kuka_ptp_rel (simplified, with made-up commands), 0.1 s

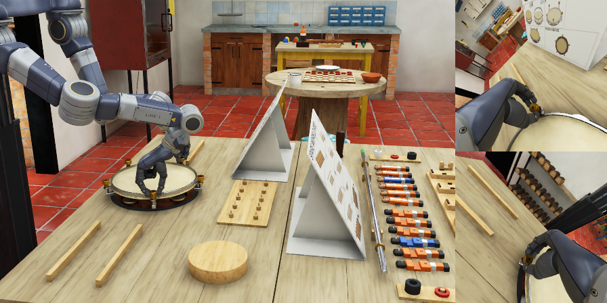R joints 7 64 -80 35 77 -110 -165, 486 -147 71, 0 0 -100, -97 -24 0, 16, tips 15 31 125, 24 62 126, 6 61 126, -10 40 66, -22 39 59. L joints -12 28 -22 73 -26 -111 104, 486 140 71, 0 0 -100, -17 -99 0, 17, tips 15 -30 125, 23 -63 126, 6 -61 126, -10 -40 66, -22 -39 59. Torso joints 708. Base. Camera 963 -1412 654, -19 93 -33, 98 20 -1

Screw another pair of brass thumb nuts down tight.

R: PTP_REL {A1 0.89, A2 -0.42, A3 1.69, A4 -0.31, A5 0.85, A6 0.40, A7 3.85}
R: GRIP(1.0)
R: SET_thumb({thumb_x 0.4, thumb_y 4.8, thumb_z -1.5})
R: SET_index({index_x -0.8, index_y -1.2, index_z -0.7})
R: SET_middle({middle_x 0.0, middle_y -1.9, middle_z -1.0})
L: PTP_REL {A1 1.36, A2 -1.84, A3 -1.36, A4 2.74, A5 -0.74, A6 2.34, A7 -4.63}
L: GRIP(2.3)
L: SET_thumb({thumb_x 0.5, thumb_y -4.3, thumb_z -1.3})
